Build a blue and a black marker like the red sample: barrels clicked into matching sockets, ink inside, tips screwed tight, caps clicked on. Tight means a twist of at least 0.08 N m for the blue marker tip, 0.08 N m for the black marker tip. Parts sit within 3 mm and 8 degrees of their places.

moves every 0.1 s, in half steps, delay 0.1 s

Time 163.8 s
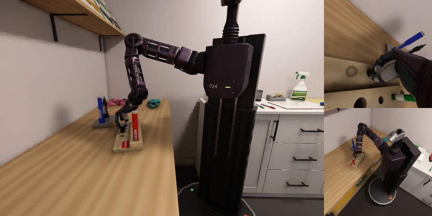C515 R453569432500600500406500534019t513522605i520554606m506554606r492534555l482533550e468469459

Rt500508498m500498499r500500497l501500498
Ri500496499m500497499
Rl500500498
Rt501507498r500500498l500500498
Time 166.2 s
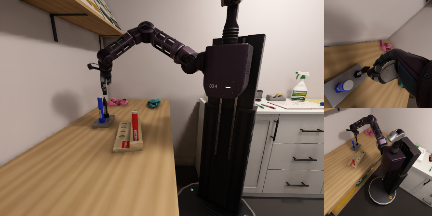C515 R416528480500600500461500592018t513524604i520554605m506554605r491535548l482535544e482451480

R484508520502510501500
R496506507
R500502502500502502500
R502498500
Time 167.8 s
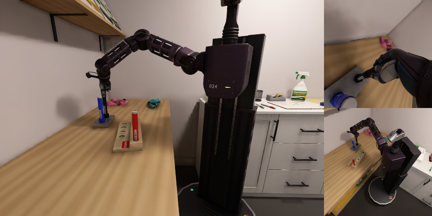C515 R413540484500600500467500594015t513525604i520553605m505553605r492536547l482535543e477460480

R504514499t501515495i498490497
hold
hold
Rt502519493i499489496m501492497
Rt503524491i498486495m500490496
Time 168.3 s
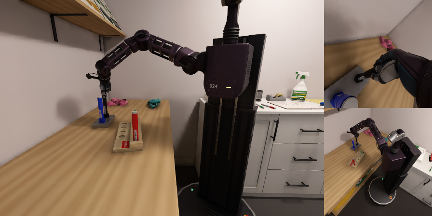C515 R413540484499600500467500594016t513524604i520553605m505553604r492536547l482535543e477461480

R502508500t502520493i498489496m500492497
R502502500t502515495i498491497m500495498
R502496500t501512497i499493498m500496499e501494496
R501492498500500500500t501510498i499494499m500497500
R501492498t501508498i499495499m500498500
Rt501507499i499496499
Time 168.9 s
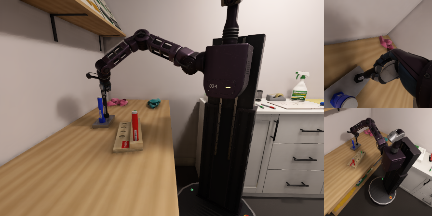C515 R413540484500600500467500594017t513524604i520553605m505553605r492536547l482535543e477460480

Rt501506499r500500501l500500501
Rt501506499i500496499m500498499r500500502
Rt501506499l501499502
Rt501504499i500498499m500499499
Rt500501500i499499500m500499500r500500499l500500499
Rt500499500i499501500m500501500l500500499
Rt500497500i499503500m500503500
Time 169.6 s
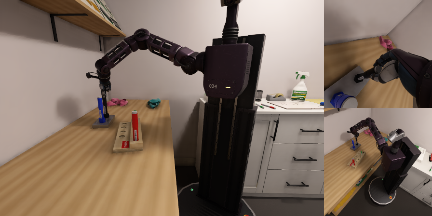C515 R413540484500600500467500594019t513523605i520554606m505554605r492536549l482534544e477459480

Rt500495500i500505500m500505500l500501500
Rt500494500i500507500m500507500r500498502l500500501
Rt500497500i501505500m500505500r500497503l500499504
Rm500502500r500499505l500499503
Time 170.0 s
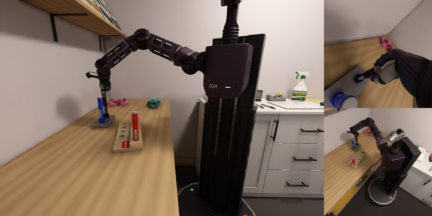C515 R413539484499600500467500594028t513518605i519559606m505559606r492535548l482535544e477459480

Rr500500504
Rl500500501
Rr500500502l500500501
Rr500500502
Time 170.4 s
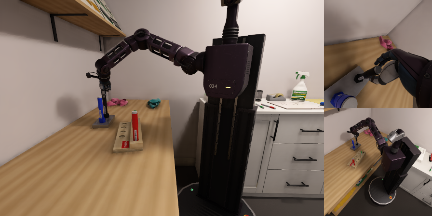C515 R413539484500600500467500594032t513517605i520562606m505561606r492534554l481534547e477459480

Rl501500501
Rl501499503
Rr500500501l500500501
Rl500500501
R504486499l500500501
R504466499
R512448497t500497500i500503500m500503500
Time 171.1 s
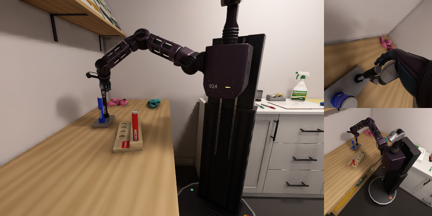C515 R413539484500600500467500594032t513517605i520562606m505561606r492534556l482533549e477459480

R523440495
R535438492t500494500i500505500m500506500
R539438489
R540442489500500498500t500495500i500505500m500505500
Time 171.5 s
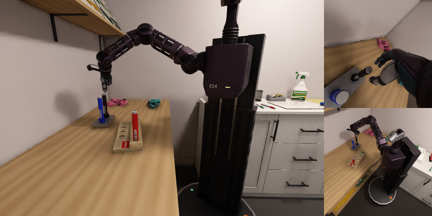C515 R417528483499600500467500594038t513514605i520565606m505565606r492534556l482533550e482451481

R539448489
R531460493t500497500i500503500m500503500
R523474495e518476498
R516486496
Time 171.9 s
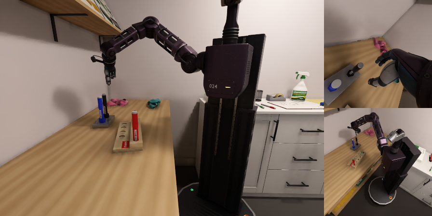C515 R424518481500600500466500594048t512509605i520569606m505570606r492534556l482533550e489444482

R507494496
hold
R501500498
hold
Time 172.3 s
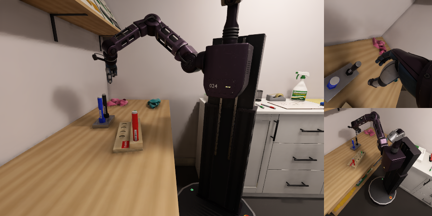C515 R426517481500600500467500594050t512508605i520570606m505571606r492534556l482533550e490441482

hold
hold
hold
R501498498
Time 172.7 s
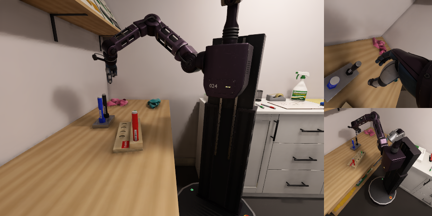C515 R426517481500600500467500594050t512508605i520570606m505571606r492534556l482533550e490441481

hold
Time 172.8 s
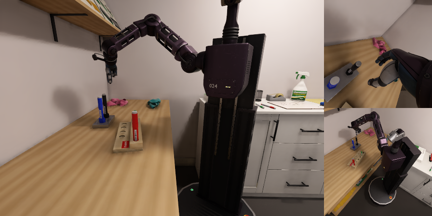C515 R426517481500600500467500594050t512508605i520570606m505571606r492534556l482533550e490441481

hold
R501500498
hold
hold
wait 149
done
